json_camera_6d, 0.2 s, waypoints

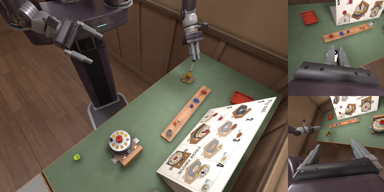R -188 -179 559, 84 35 43, -31 94 -16, 94. L 269 -202 779, 22 96 19, -95 26 -20, 13. Base. Camera 676, 1 -59 -81
{"right": {"position": [-0.188, -0.179, 0.559], "rotation": [0.455, -0.001, -0.890, -0.308, 0.938, -0.159], "gripper": 0.094}, "left": {"position": [0.269, -0.202, 0.779], "rotation": [0.243, 0.136, -0.960, -0.945, 0.255, -0.203], "gripper": 0.013}, "base": [0.000, 0.000, 0.000]}

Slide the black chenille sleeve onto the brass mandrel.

{"right": {"position": [-0.188, -0.179, 0.559], "rotation": [0.455, -0.002, -0.891, -0.307, 0.938, -0.159], "gripper": 0.094}, "left": {"position": [0.270, -0.198, 0.786], "rotation": [0.243, 0.136, -0.960, -0.945, 0.256, -0.203], "gripper": 0.009}, "base": [0.001, 0.000, 0.000]}
